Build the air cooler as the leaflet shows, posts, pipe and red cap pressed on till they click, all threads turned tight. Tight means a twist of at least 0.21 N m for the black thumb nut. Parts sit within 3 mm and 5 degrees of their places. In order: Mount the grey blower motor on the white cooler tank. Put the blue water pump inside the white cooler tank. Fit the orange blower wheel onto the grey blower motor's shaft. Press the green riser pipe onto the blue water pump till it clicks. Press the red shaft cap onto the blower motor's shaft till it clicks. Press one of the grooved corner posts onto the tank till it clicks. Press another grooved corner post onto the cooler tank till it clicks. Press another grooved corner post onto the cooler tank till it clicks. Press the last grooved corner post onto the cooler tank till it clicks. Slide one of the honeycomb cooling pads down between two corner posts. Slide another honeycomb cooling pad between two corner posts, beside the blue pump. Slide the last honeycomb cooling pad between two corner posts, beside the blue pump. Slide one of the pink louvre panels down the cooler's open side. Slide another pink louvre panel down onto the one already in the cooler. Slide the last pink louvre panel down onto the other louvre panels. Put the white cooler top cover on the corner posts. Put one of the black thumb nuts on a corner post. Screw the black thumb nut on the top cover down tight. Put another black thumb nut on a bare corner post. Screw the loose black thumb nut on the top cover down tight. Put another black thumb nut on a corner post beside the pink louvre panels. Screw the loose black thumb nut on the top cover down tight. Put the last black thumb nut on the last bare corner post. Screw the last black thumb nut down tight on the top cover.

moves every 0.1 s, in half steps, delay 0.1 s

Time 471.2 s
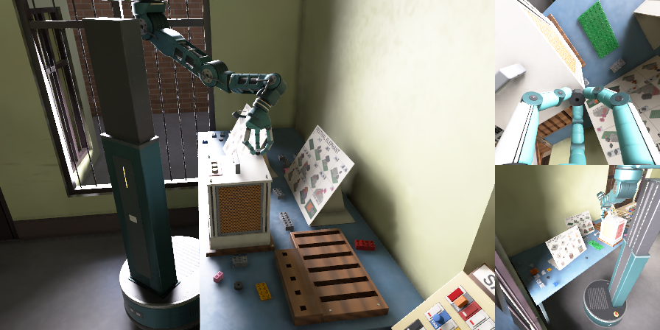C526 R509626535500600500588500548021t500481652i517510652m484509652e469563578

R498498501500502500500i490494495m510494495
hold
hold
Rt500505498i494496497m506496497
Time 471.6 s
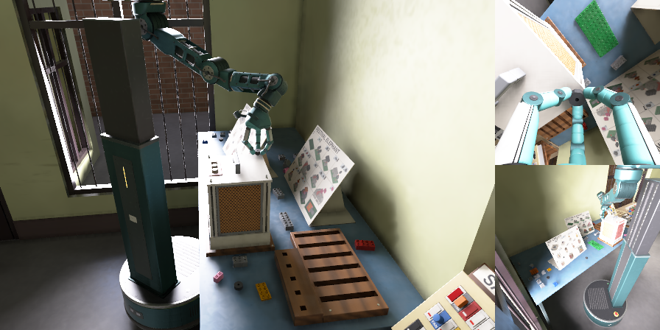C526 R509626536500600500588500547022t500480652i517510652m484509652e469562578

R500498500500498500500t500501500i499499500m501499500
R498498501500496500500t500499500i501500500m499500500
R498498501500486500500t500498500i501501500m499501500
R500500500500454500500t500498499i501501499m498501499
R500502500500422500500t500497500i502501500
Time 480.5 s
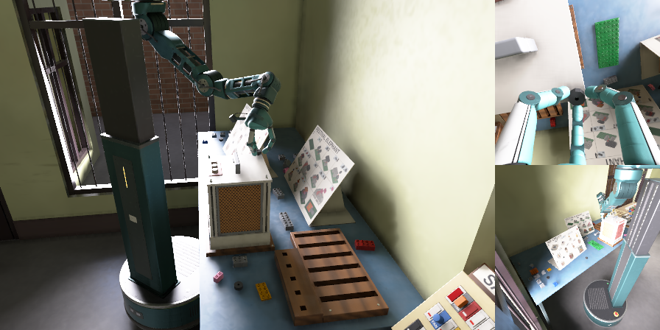C526 R509626536500600501540499591029t500477652i520512652m480511651e461579585

R497500499499400498500m498501501
R499500498499400498500i501501501
R498500501500400500500
R498500501500400500500
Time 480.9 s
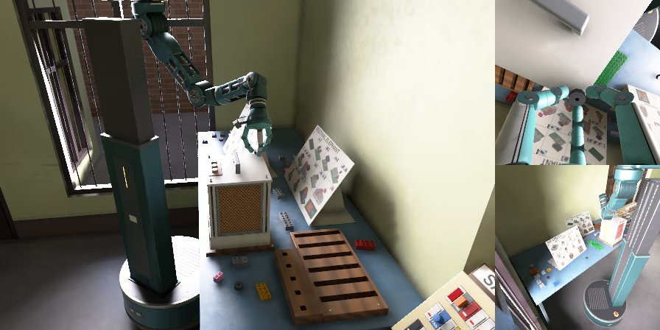C526 R509626536500600501471499596033t500475652i521512653m479512652e452588587

R498500501500406500500
R499500498499438498500
hold
R499500498500496500500
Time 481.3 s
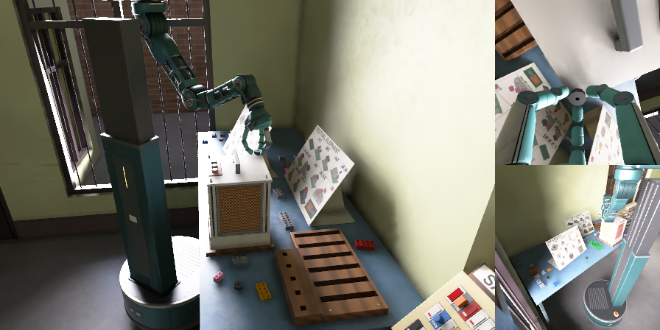C526 R509626536500600500432500573033t500475652i522512653m479512652e447590586

R500500500
Rt500502501i497498500m502499500
R498500501500502500500t500504501i495497500m504498500
Rt500504500
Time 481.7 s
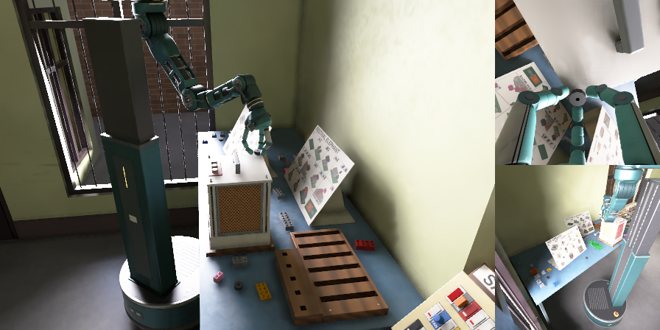C526 R509626535500600500432500573029t500477653i519511653m480511652e447590586

R500502500500504500500t500503499i497498499m503498499
R500502500500514500500t500507497i492495496m508495496
R500500500500546500500t500508497i490494495m510494496
R500500500501578502500t500508497i489494495m511494495
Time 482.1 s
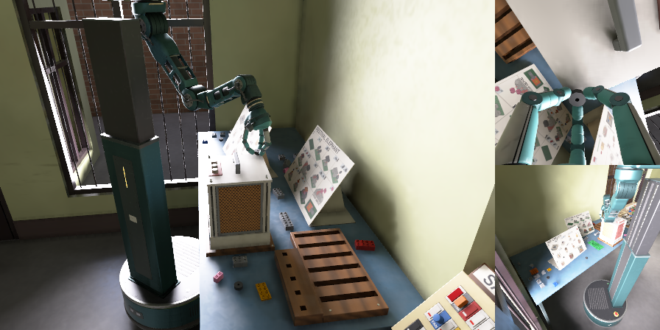C526 R509626535500600500443500582023t500480652i516509652m483510652e448590586

R500500500501596502500t500508497i489494495m511494495
R500498500500600500500t500509496i488493494m512493494
R500498500498602501500t500510496i486492493m513492494
R500498500498602501500t500511495i485491492m515492492
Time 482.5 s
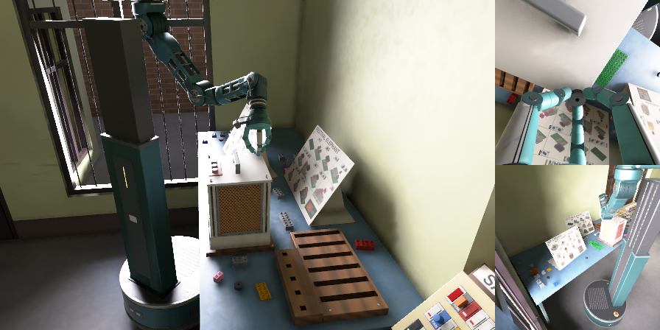C526 R509626535500600501509499600022t500480652i516509652m483510652e456584586

R500498500498600501500t500512495
R500498500500600500500
R500498500500600500500i484491491
R500498500500594500500
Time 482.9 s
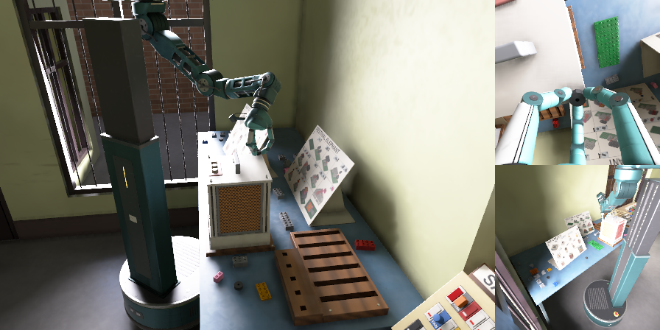C526 R509626535500600500573500569021t500481652i516509652m484510652e465570581

R498498501500560500500
R498498501500524500500
hold
hold
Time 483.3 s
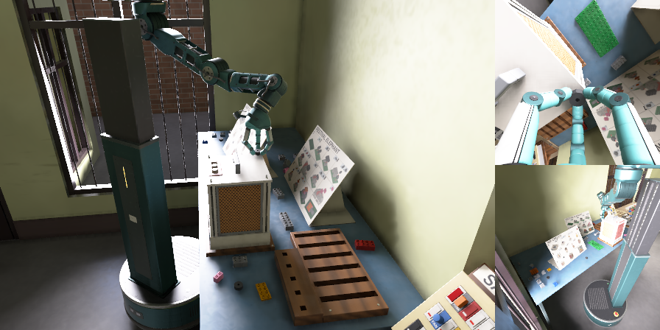C526 R509626535500600500588500547021t500481652i516509652m483510652e469562578

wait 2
Rt500506498i492495497m508496497
R500498500500498500500t500499500i499500500m501500500
R500498500500496500500i501500500m499500500
R498500501500486500500t500499500i501501500m499501500
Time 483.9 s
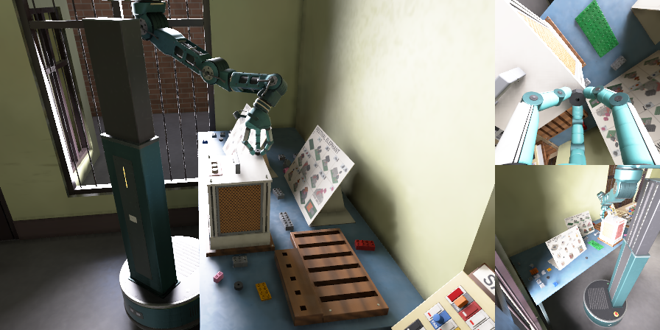C526 R509626535500600500588500548025t500479652i517510653m482510652e469562578

R500500500500454500500t500498499i501501499m498501499
R500500500500422500500i502501499m498501499
R498500501500404500500t500497500i502501500
R497500502500400500500t500499500i502501499
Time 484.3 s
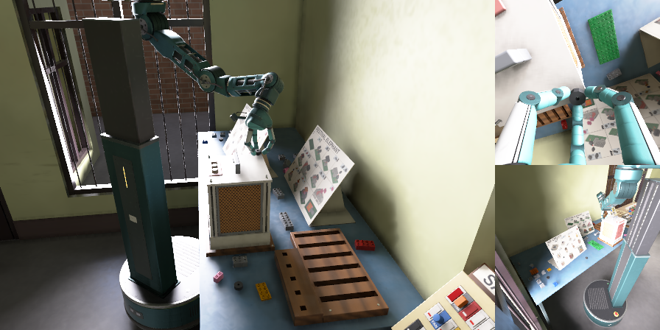C526 R509626535500600501556499583029t500477652i520511652m480511651e463575583

R498500501499400498500i502501500
R497500499499400498500t500499500m499501500
R497500499500400500500t500499501m498501501
R499500498500400500500
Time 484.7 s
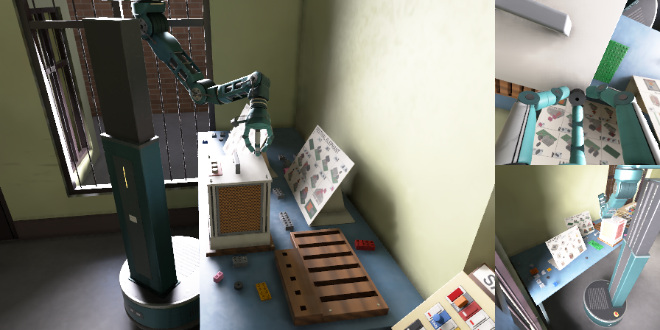C526 R509626536500600501488499599032t500476652i521512652m479512652e454586587

R500500500500400500500
R498500501500406500500t500499500
R499500498499438498500
hold
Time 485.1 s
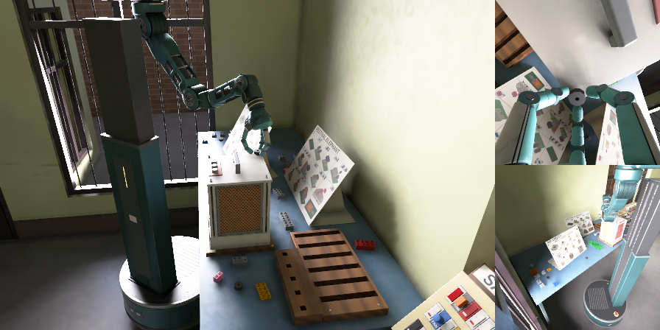C526 R509626535500600500433500574033t500475653i521512652m478513652e448590586

R500500500500496500500
hold
Rt500503500i498499500m502499500
R498502501500502500500t500505500i497498500m504498500
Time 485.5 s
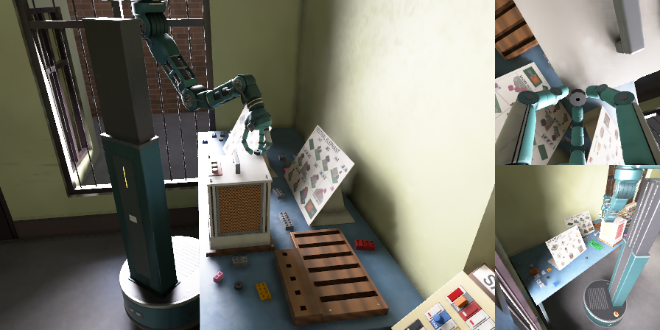C526 R509626535500600500432500573033t500475652i521512652m478512652e447590586

Rt500505500
R497500499500504500500t500501500i499500500m501500500
R500500500500514500500t500504498i495497498m505497498
R500500500500546500500t500509496i489494495m511494495
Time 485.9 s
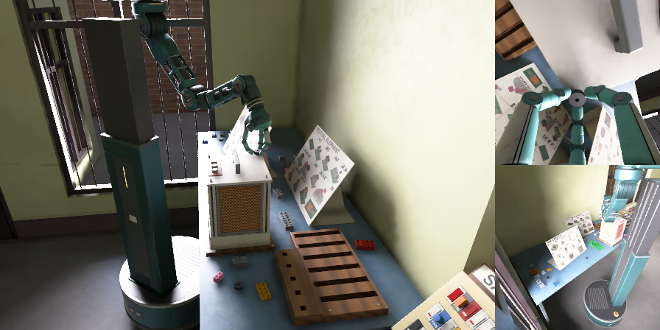C526 R509626535500600500435500576026t500479652i518510652m481511652e448590586

R500500500500578500500t500507497i491495496m509495496
R500498500500596500500t500508497i492495496m510494495
R500498500500600500500t500509497i491495496m511493495
R502498499500602500500t500510496i489494495m513492494
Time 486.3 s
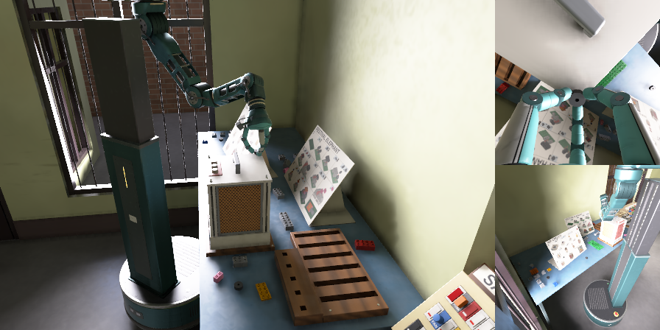C526 R509626536500600500491500600022t500480652i516509651m483510652e454586587

R500498500500602500500t500511495i487493494m514492493
R500498500500600500500t500512495i486492493m515491492
R500498500500600500500i487492493
R502498499501600502500
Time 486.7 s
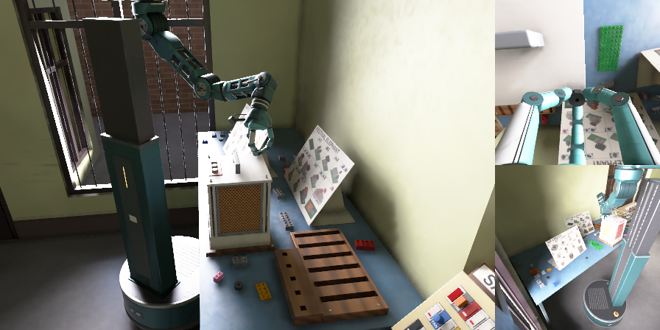C526 R509626536501600500559499581021t500481652i516509651m483510652e463575583

R499498498501594502500
R497498499498560501500
R497498499498524501500t500510495i489494494m512493493
Rt500511494i488492493m514492492
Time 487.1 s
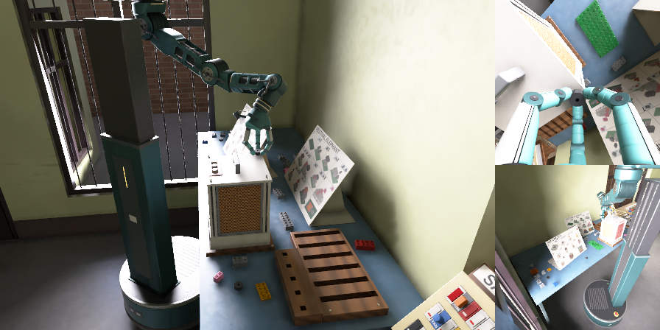C526 R509626535500600500588501547021t500481652i516509651m483510652e469563578

Rt500510495i489493494m512492493
Rt500506498i494496497m507495497
Rt500502499i498499499m503498499
R499498498500498500500t500499500i501500500m499500500
R500498500500496500500t500499500
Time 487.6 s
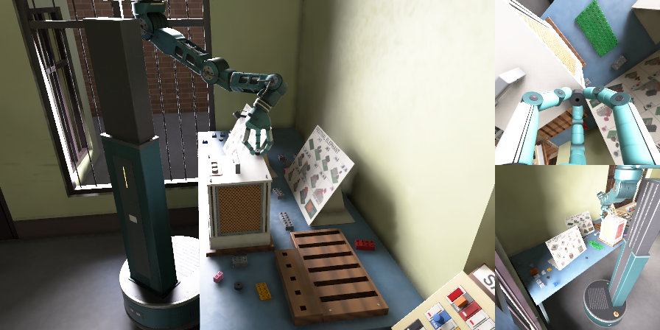C526 R509626535500600500588500547024t500480652i517510652m482510652e469562578

R500498500500486500500t500498500i501501500m499501500
R500500500502454499500t500498500i501501500m498501500
R500502500502422499500t500497500i502501500
R498502501500404500500t500498500
